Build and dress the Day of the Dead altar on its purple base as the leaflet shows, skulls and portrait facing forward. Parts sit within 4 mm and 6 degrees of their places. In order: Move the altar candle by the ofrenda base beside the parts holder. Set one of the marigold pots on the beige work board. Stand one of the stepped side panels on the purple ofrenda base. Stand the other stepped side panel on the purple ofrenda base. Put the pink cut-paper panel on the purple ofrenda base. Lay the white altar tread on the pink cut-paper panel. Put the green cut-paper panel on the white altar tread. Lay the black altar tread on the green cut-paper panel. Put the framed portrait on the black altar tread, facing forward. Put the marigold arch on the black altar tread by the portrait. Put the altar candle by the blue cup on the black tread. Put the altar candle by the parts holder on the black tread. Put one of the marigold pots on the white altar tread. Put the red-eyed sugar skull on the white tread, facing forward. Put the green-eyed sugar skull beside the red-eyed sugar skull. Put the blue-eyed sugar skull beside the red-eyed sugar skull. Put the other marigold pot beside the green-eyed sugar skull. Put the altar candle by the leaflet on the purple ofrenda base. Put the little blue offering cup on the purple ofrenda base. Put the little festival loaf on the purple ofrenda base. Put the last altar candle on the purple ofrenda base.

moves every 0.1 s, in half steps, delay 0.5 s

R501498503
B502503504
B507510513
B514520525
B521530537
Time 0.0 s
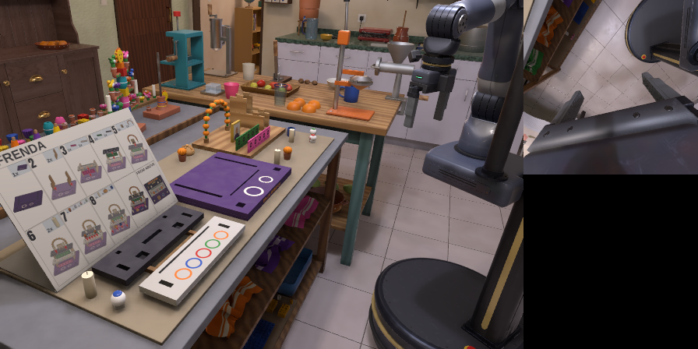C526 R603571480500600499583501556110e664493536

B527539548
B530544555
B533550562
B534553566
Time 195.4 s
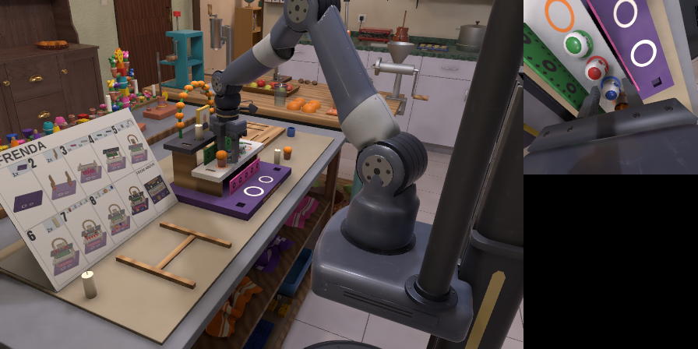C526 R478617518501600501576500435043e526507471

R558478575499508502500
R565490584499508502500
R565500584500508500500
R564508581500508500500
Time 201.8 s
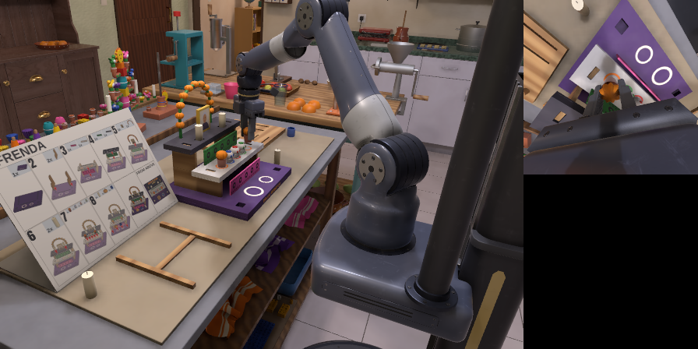C526 R490610545499600500558501419029e533512484

hold
hold
hold
R502500501
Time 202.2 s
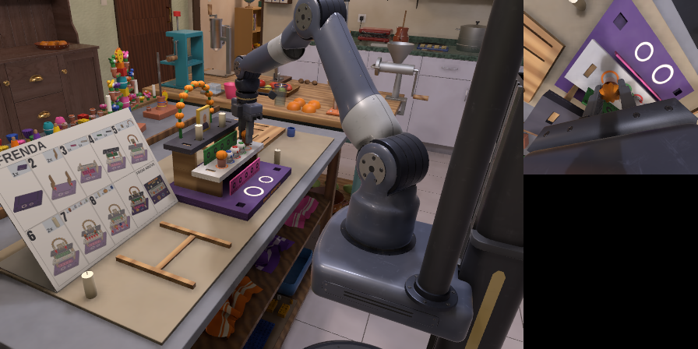C526 R489611545499600500558501419029e533512484

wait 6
R503508499499500502500
R503516499
R501514498
R501508498
R501504498
R502502501500500500514
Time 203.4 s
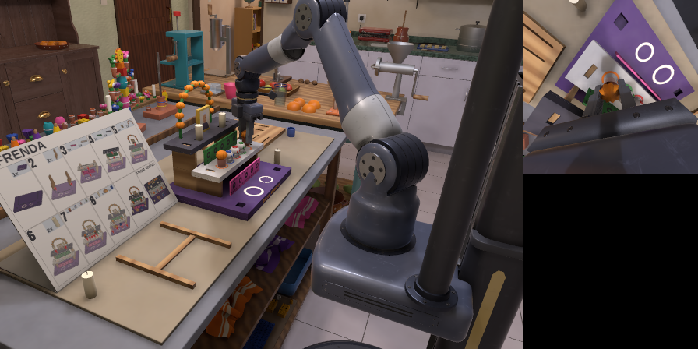C526 R490612545498600500558501419029e533513484

hold
hold
R501498498
hold
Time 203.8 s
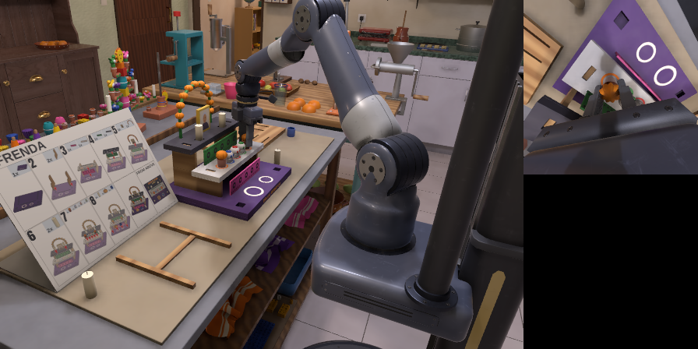C526 R489615545498600500558501419029e532513485

hold
hold
R501474498
R500448494
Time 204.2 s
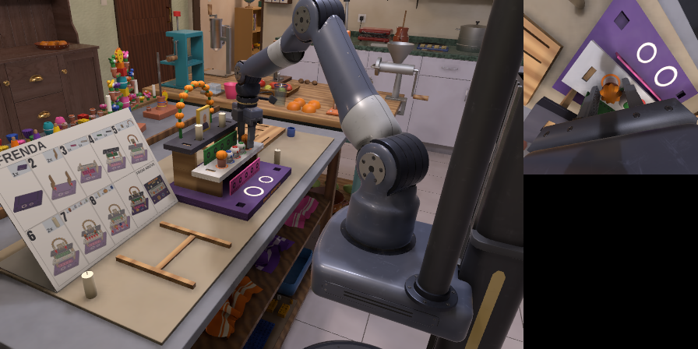C526 R489615545498600500558501419043e532514485

R490442475500498500500
R479450454
R466462430500496500500
R458472412500494500500
R451482401500494500500
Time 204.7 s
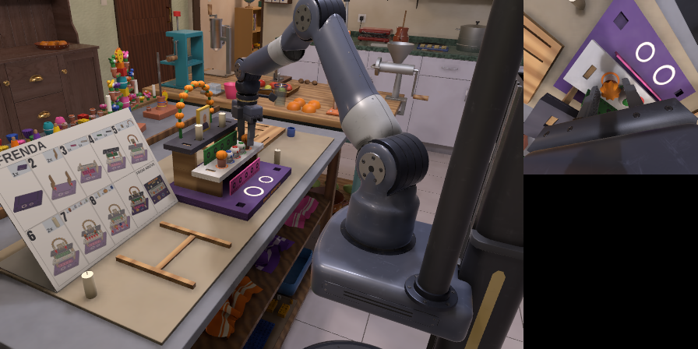C526 R489610545498600500558501419043e533511483

R453490402500494500500
R452496399500494500500
R451500401498494499500
R452504404498496499500
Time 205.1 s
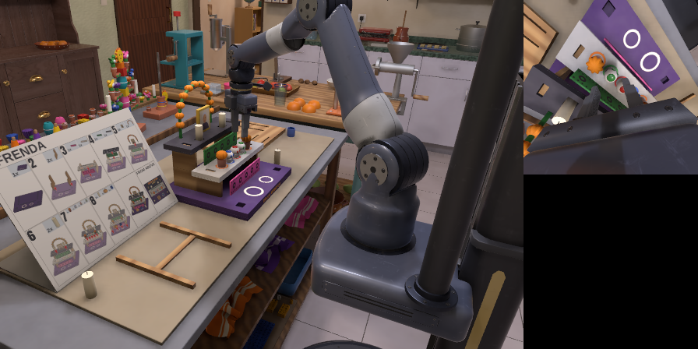C526 R482601530498600500561501421043e533504473

R453506402500496500500
R454506404500496500500
R454508404499496502497
R451512401499496502497
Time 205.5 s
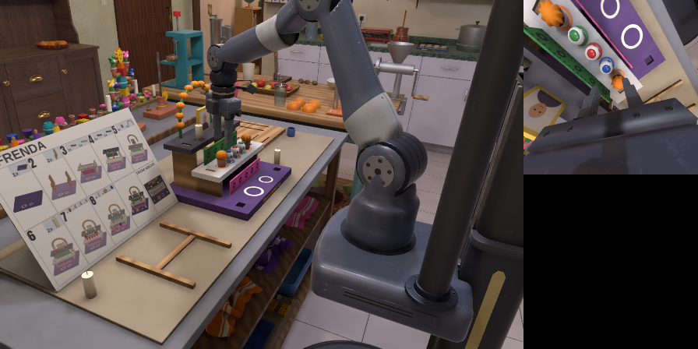C526 R470600506499600499565501424043e530500462

R451514401500496500500
R454516404498496499500
R452516404498496499500
R452516404499496502500
